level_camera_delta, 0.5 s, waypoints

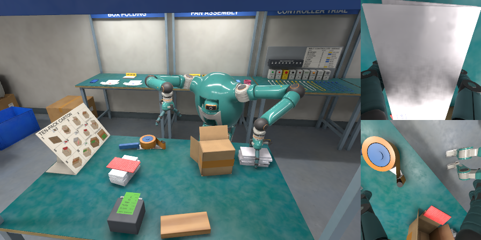R -86 598 1128, 0 100 0, 72 0 70, 126, tips 0 -101 127, 12 100 130, -12 99 130. L 438 743 908, 0 100 1, -14 0 -99, 120, tips 0 69 146, 12 -68 147, -12 -68 147. Base. Camera 765, -1 46 89, 100 1 0

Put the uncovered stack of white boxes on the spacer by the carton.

R500500500t500500500i500501499m500501499 L500505500500500500501t500500500i500500500m500501500 B500500500
